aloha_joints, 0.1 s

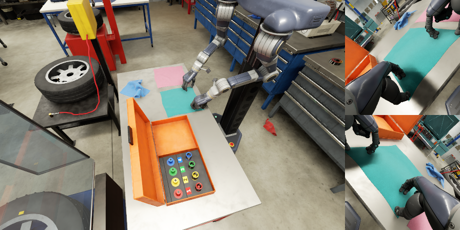R joints -57 -30 19 113 -7 -50 28, 317 -102 15, 0 1 -100, 95 31 0, 42, tips 15 18 125, 24 75 125, 6 75 125, -10 40 66, -21 39 60. L joints 25 -34 -25 114 3 -48 -28, 317 109 15, 0 0 -100, -95 31 0, 42, tips 15 -18 125, 24 -75 126, 7 -75 125, -10 -40 66, -22 -39 60. Torso joints 680. Base. Camera 670 765 817, -16 -62 -77, -97 26 -1
[0.443, -0.586, -0.433, 1.982, 0.045, -0.845, -0.480, 0.44, 0.015, -0.018, 0.125, 0.024, -0.075, 0.126, 0.007, -0.075, 0.125, -0.010, -0.040, 0.066, -0.022, -0.039, 0.060, -0.997, -0.525, 0.331, 1.976, -0.122, -0.879, 0.494, 0.44, 0.015, 0.018, 0.125, 0.024, 0.075, 0.125, 0.006, 0.075, 0.125, -0.010, 0.040, 0.066, -0.021, 0.039, 0.060, 0.680, 0.000, 0.000, 0.000]

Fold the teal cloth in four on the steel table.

[0.443, -0.584, -0.434, 1.977, 0.045, -0.843, -0.480, 0.21, 0.017, -0.036, 0.122, 0.023, -0.066, 0.125, 0.006, -0.067, 0.123, -0.010, -0.040, 0.063, -0.021, -0.039, 0.057, -0.995, -0.528, 0.327, 1.968, -0.127, -0.870, 0.499, 0.13, 0.017, 0.042, 0.119, 0.023, 0.062, 0.122, 0.006, 0.063, 0.121, -0.010, 0.040, 0.063, -0.021, 0.039, 0.057, 0.680, 0.000, 0.000, 0.000]
